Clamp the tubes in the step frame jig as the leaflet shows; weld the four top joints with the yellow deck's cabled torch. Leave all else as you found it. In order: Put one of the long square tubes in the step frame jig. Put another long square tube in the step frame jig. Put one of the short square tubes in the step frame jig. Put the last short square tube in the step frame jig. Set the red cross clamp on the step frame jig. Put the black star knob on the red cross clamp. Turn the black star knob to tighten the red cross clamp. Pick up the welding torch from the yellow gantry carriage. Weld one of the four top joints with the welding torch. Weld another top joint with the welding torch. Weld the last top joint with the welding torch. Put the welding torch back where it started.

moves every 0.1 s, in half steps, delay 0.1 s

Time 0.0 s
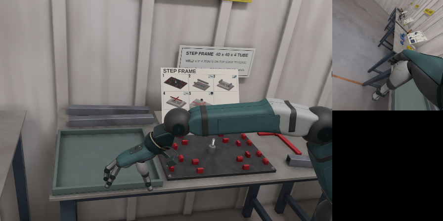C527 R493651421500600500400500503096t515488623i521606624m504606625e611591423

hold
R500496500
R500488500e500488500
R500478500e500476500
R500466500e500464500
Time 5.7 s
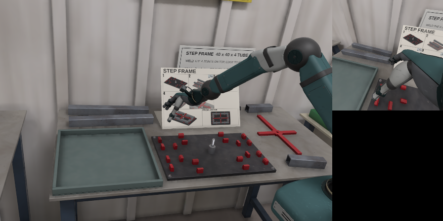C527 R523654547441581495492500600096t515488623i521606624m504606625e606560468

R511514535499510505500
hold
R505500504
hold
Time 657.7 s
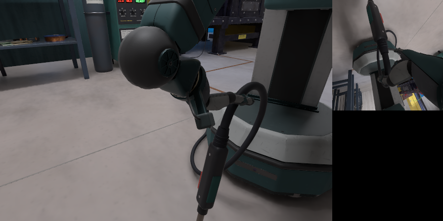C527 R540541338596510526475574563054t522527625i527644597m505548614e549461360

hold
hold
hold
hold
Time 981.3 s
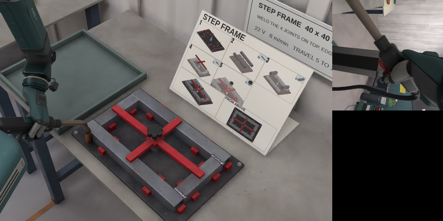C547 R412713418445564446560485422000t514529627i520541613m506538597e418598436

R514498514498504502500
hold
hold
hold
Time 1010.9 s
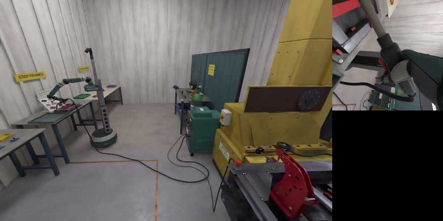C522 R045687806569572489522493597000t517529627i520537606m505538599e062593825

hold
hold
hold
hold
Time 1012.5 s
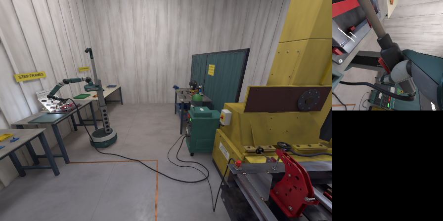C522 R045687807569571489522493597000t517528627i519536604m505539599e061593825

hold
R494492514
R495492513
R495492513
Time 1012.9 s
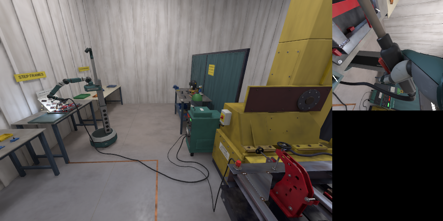C522 R045687807569571489523493597000t518528627i519536604m505539599e061593825

R495492513
R495492513
R495492513
R494492514498504491500
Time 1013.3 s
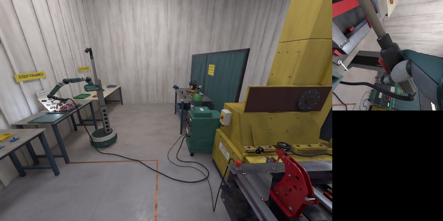C522 R045687808569571489523493597000t518528627i519536604m505539599e061592825

hold
R497492514
R497492514
hold
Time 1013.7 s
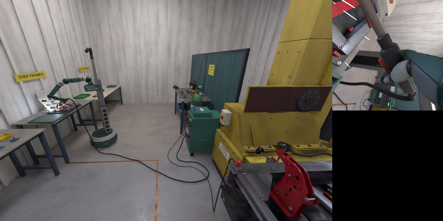C522 R045687809569571488524493597000t518528627i519536604m505539599e061592826

R495492513
hold
R495492513
R495492513498504491500
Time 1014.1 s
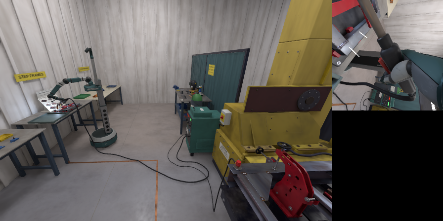C522 R045687809569571488524493597000t518528627i519536604m505539599e061591826

R494492514
hold
R495492513
R495492513
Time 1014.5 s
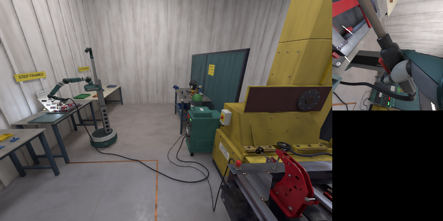C522 R044687810569571488525493597000t518528627i519536604m505539599e060591826

hold
R495492513
R495492513
R495492513
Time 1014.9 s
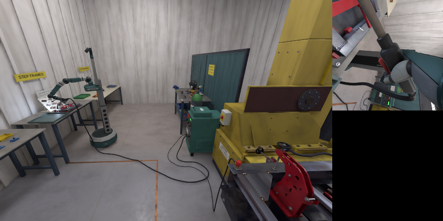C522 R044687810569571487525493597000t518528627i519536604m505539599e060591827

R495492513498504491500
R495492513
R495492513
R495492513
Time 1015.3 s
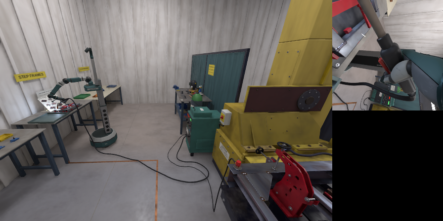C522 R044687811569571487525493596000t518528627i519536604m505539599e060591827

hold
R495492513
R495492513
R497492514
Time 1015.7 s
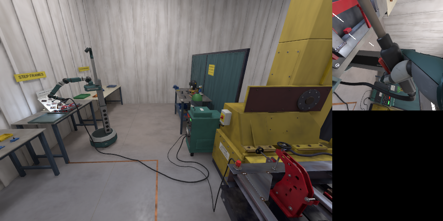C522 R044687811569571487526493596000t518528627i519536604m505539599e060590827

R495492513498504491500
R495492513
hold
R495492513
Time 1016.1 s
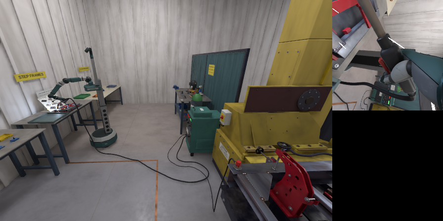C522 R044687812569571487526493596000t518528627i519536604m505539599e059590828

R495492513
R494492514
hold
R495492513498504491500
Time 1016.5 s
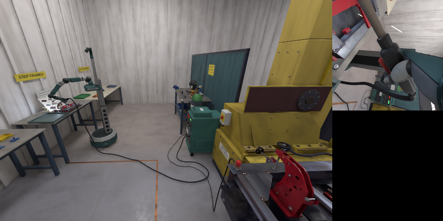C522 R044687812569571486527493596000t518528627i519536604m505539599e059590828

R495492513
hold
R495492513
R495492513
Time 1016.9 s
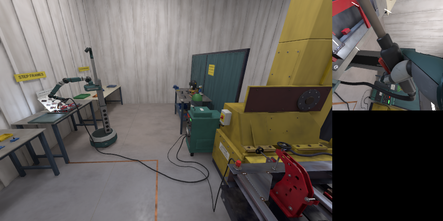C522 R044687813569571486527493596000t518528627i519536604m505539599e059590828

R494492514
hold
R495492513
hold
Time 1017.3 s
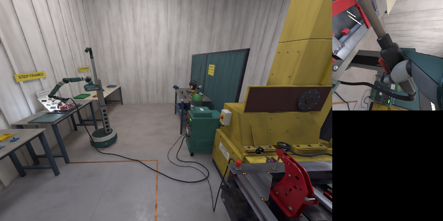C522 R044686813569571486528493596000t518528627i519536604m505539599e059589829

hold
hold
Ri501503505
Ri501505506
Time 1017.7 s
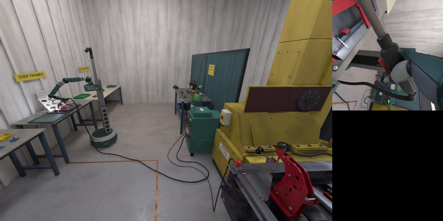C522 R044686813569571486528493596000t518528627i520536606m505539599e059589829

Ri500506506
Ri501506505
Ri501503504
Rt499510498i500500502
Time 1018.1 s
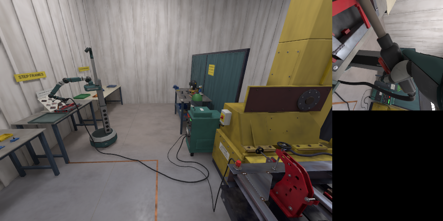C522 R044686813569571486528493596000t517529627i521544614m505539600e059589829

Ri500496500
hold
hold
hold
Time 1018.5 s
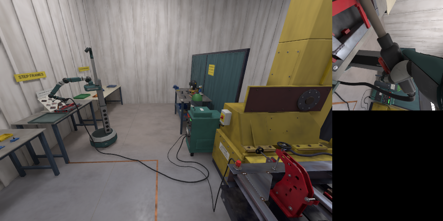C522 R044686813569571486528493596000t517530627i521541614m505539600e059589829

hold
R495474510495502494500
R498456507492500497500
R507446493489496500500
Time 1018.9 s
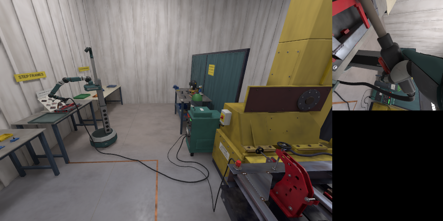C522 R044683813568572485527495596000t517529627i521541614m505539600e059583829

R519450477486490502500
R529452455483482502500e534428475
R536462445481478503500e542446469
R539464442482476501500e548456472
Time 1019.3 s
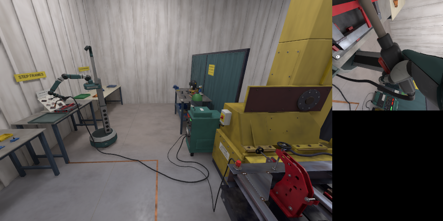C522 R051676803564576486514506599000t517530627i521541614m505539600e066569822

R534460445482478501500
R526466457485482498500
R515474472489488494500
R500486492493496493500
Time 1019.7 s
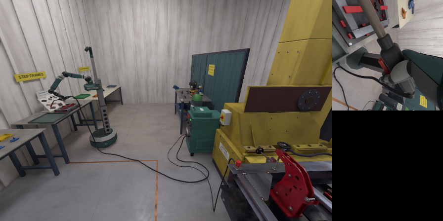C522 R059670791561578488497517599000t515530627i521541614m505540600e075560816

R491490505
hold
hold
R491492511500502489500
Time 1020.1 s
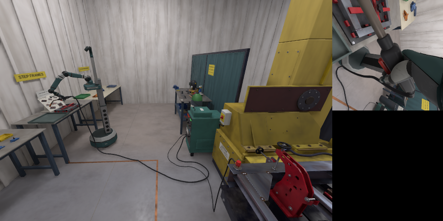C522 R059670791561579488497518598000t515530627i521541614m505540600e075559816

R492492510502502487500
R492492510503502489500
hold
R492492510502502490500
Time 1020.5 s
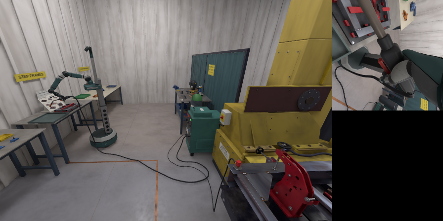C522 R059670791561578488497517599000t515530627i521541614m505540600e075560816

hold
hold
hold
hold
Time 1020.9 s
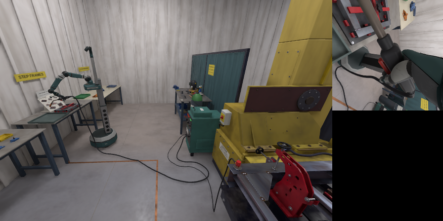C522 R059670791561578488497517599000t515530627i521541614m505540600e075560816

hold
Ri502503504
Ri506512507
Ri505513507
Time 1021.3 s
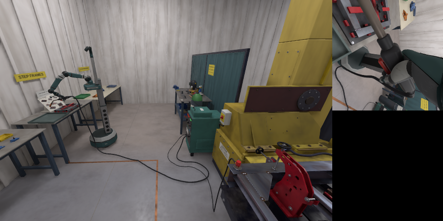C522 R059670791561578488497517599000t515530627i524545618m505540600e075560816

Ri504514506
Ri502515505
Ri501514503
Ri499511501
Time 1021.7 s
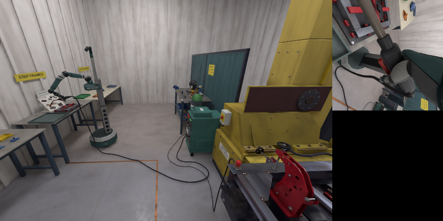C522 R059670791561578488497517599008t515530626i528566625m505540600e075560816

Ri498508499
hold
Ri503499499
Ri504497500
